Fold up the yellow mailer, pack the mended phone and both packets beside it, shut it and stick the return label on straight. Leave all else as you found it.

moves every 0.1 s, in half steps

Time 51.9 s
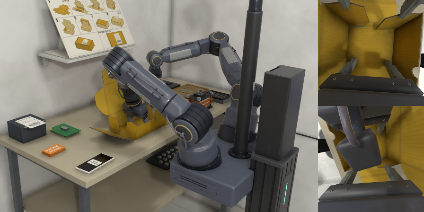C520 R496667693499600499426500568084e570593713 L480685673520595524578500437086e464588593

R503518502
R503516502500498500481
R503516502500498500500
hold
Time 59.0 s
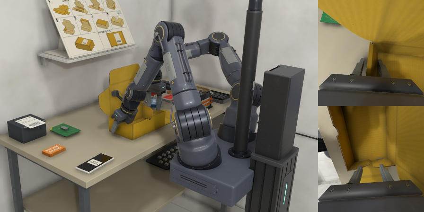C520 R496669694499600500426499567051e570593713 L454683659461586532562499578033e509566612

L496502492497500500460
hold
hold
hold
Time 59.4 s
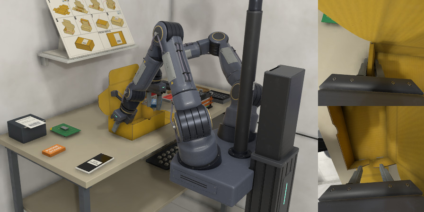C520 R496669694499600500426499567050e570594713 L454682658461586533562499578017e508566611

hold
hold
hold
hold
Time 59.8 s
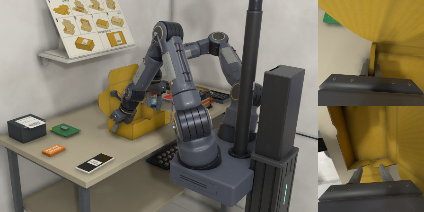C520 R496669694499600500426499567050e570593713 L453682657461586532562499578009e508566611

hold
L505506504
L505512504
L505520504
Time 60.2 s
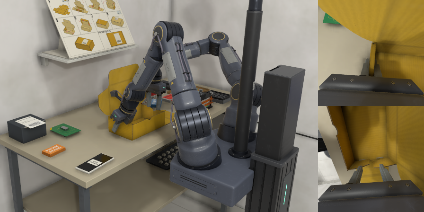C520 R496669694499600501426499567051e570594713 L453682657461586532563500578009e508566611

L505530504
L505534504
L505532504
L504530505502498501520
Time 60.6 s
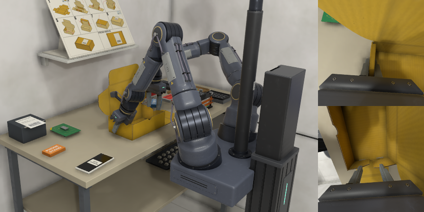C520 R496669694499600501426499567050e570594713 L453684657461587531563500578009e507566612

hold
hold
hold
hold
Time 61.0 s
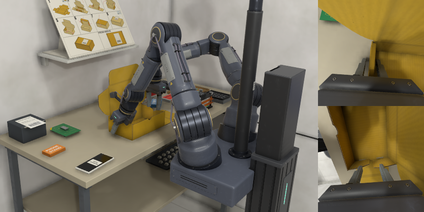C520 R496669694499600500426499567050e570594713 L454684657463588531563499578030e506567611

hold
hold
hold
L501510506
R503506500500500497460 L501498506504498508470
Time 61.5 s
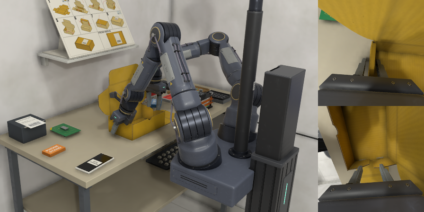C520 R496669694499600500426499567050e570594713 L454684657464588530563499578030e505566611

R512488501500502497460 L501496506
R526468505498506499460e527484501 L501498506502498507500
R551462519497524500460e557474501
R570472540494546501460e578468499
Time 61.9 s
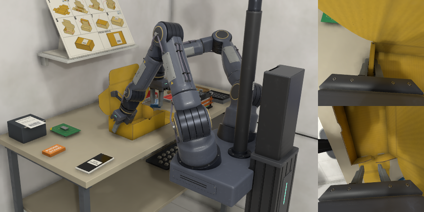C520 R501664696500600499431500573033e576590713 L453683658461587531562500578010e508566612

R568494569492576501467e580478500
R555514589487600500500e565494504
R550524600486612499500e554502505
R545526597487610500500e542506504 L501502498503500500500
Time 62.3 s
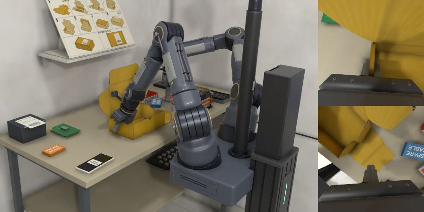C520 R514666714496600492492508599000e591587713 L454683658461587531562500578009e509566612

R538538586488602499500e530514507 L501502498504500498500
R529554572488590499500e518524513 L501502498504500498500
R510564543490564500500 L501502498505500496500
R498564516494538501500 L500502497507500498500
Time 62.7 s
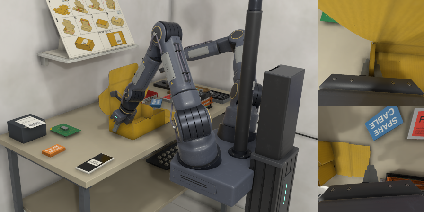C520 R520676730490599487554516583000e596592716 L454683658462587533562497578009e506566610

R493552502497520500500 L500502497505500496500
R495534496498510499500 L500502497504500498500
R497516498500506500500
hold
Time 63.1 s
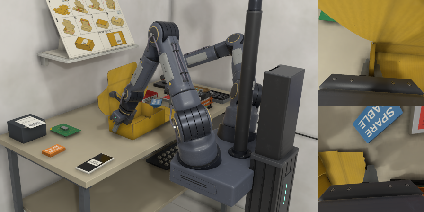C520 R518685730489598487563517576000e594596718 L454683658464586535562495578009e504565609

hold
hold
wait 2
R501498496
R499496494
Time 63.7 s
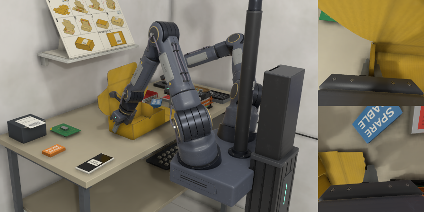C520 R519685730489598487563517576000e594595717 L454683658463586535562495578009e504565609

hold
hold
hold
R494500491
R491500486
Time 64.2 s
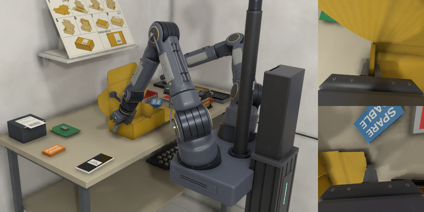C520 R518685729489598487563517576000e594595717 L454683658463586535562495578009e504565609

R489496484498500503500
R491488488492500507500
R490476487487498510500
R489464484484500515540
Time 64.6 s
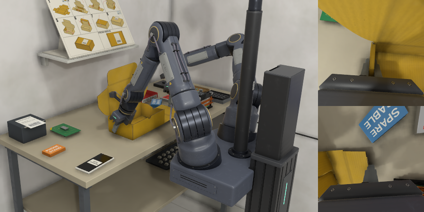C520 R517682728484597481561525575000e595596718 L453683658463586535562495578009e504565609

R486454479480500520540e533510503
R482448474480500523540e535514504 L505502504501500498500
R477448465483502522540 L505502504500500500500
R473450457486504522540
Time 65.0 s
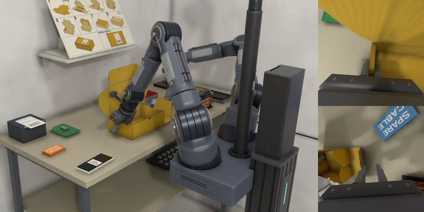C520 R513671723470590469557543570037e602597718 L453683658462586533562498578009e506566610

R471454453486506525536 L505502504501500498500
R469460451485508529500 L503502500499500502500
R466474452479510534500
R460486450477510538500 L503502500499498502500
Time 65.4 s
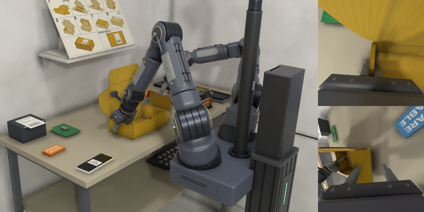C520 R506665713448576461549564559066e609598717 L453683658461586532563499578009e507566611

R456496452483510530500e518550516 L503502500499498502500
R452502454492508521500 L503502500499498502500
R449508454497510518500
R449514454499512514500
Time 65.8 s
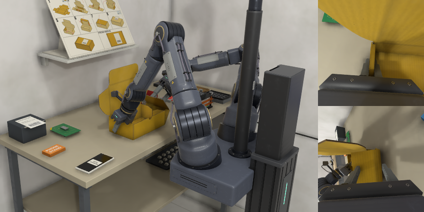C520 R496665703434564461542575551066e610606720 L454683658460586531562500579009e509566613

R451516455504514511500
R454516458515516506486
R469514469530514493500
R482512481544510478500e397354430
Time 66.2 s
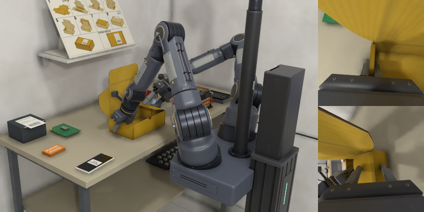C520 R488669696431569477548566558055e599596717 L453683658460586531561500579009e509566613

R490506493549508475500e396358409
R490502493545506477500e401388402
R491504496545504477500e404414405 L503502502
R491508498546504475500e410442414
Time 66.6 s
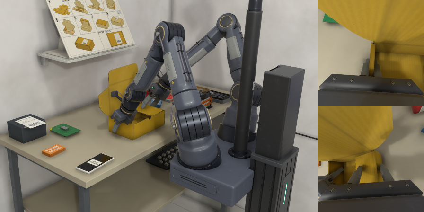C520 R486671696445583507559533573053e578570697 L453683658460586531561501579009e510566613

R492514501546504475500
R494524508542502474500
R498534516535500474500
R506538519519502484500
